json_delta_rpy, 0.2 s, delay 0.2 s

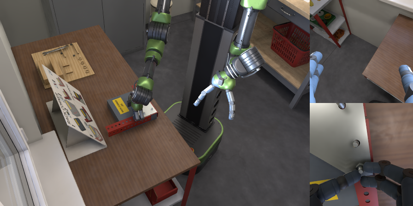R 556 -31 63, 1 1 -100, 44 90 1, 1, tips 0 -9 129, 12 11 131, -12 5 129. L 511 338 368, 62 16 -77, 12 -99 -11, 126, tips 0 75 145, 12 -74 147, -12 -74 147. Base. Camera 1267 601 1229, -54 -40 -74, -63 78 4

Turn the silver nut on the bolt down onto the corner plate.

{"right": {"position": {"x": -2.3, "y": -0.8, "z": 0.3}, "rotation": {"roll": 0.0, "pitch": 0.1, "yaw": -21.1}, "thumb": {"thumb_x": 0.0, "thumb_y": 1.1, "thumb_z": -0.1}, "index": {"index_x": 0.0, "index_y": -1.0, "index_z": -1.0}}}
